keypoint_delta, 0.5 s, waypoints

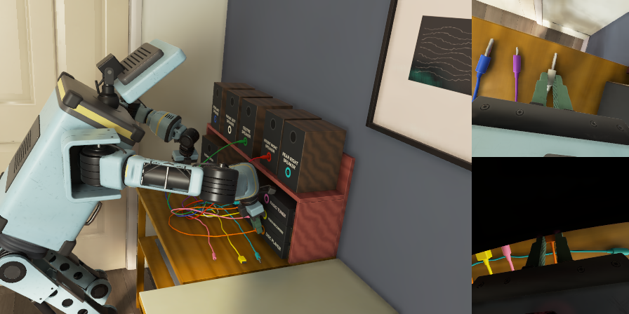R 148 737 1367, 34 93 15, 40 0 -92, 17. L -187 762 1904, -16 93 33, 89 0 45, 11. Base. Camera 1537, 3 33 94, 100 -9 0

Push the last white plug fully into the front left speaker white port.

R514499504513496488500496519 L500502500490500495510500505 B500500500
